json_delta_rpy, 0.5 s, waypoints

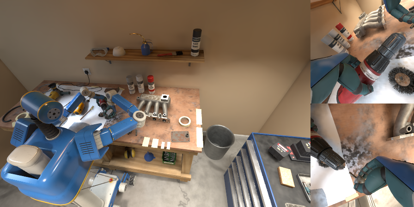R 450 -72 94, -48 66 -58, 22 -55 -81, 23, tips 16 27 124, 21 65 125, 4 65 125. L 618 54 49, -4 -3 -100, -60 80 0, 56, tips 15 -12 125, 21 -82 125, 4 -84 125. Base. Camera -309 -722 1064, 69 18 -70, 19 -98 -7

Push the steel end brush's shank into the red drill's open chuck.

{"right": {"position": {"x": 9.9, "y": 5.1, "z": 3.5}, "rotation": {"roll": 0.6, "pitch": -0.8, "yaw": 0.0}, "grip": 0.09, "thumb": {"thumb_x": 2.1, "thumb_y": 18.2, "thumb_z": -5.1}, "index": {"index_x": -0.4, "index_y": -11.9, "index_z": -3.8}, "middle": {"middle_x": 0.3, "middle_y": -4.9, "middle_z": -2.0}}, "left": {"position": {"x": -0.8, "y": 0.0, "z": 3.5}, "rotation": {"roll": 0.1, "pitch": 0.0, "yaw": 0.0}, "grip": 0.44, "thumb": {"thumb_x": 0.2, "thumb_y": -19.1, "thumb_z": -2.8}, "index": {"index_x": -0.4, "index_y": 12.7, "index_z": -1.8}, "middle": {"middle_x": 0.4, "middle_y": 6.0, "middle_z": -0.8}}, "base": {"forward": 0.0, "left": 0.1, "turn_left": 0.0}}
